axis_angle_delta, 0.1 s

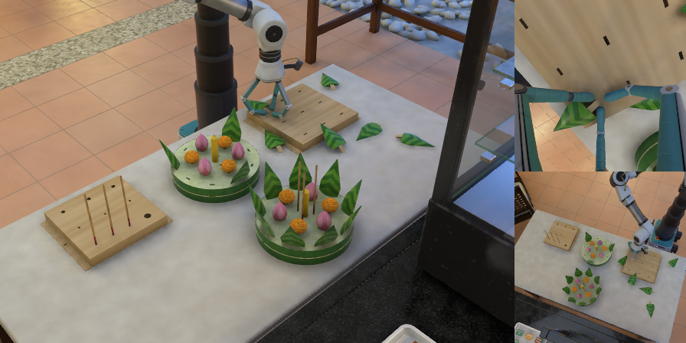R 541 -213 8, 0 0 -100, 50 -87 0, 20, tips 0 -18 167, 13 7 167, -14 9 167. Base. Camera 1703 -1269 1056, -59 51 -62, 66 75 -1

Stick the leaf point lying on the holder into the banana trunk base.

position: 0.0 0.0 0.0; gripper: 2.2; thumb: 0.0 0.1 0.1; index: 0.2 0.1 0.0; middle: -0.1 -0.1 0.0
base: 0.0 0.0 0.0
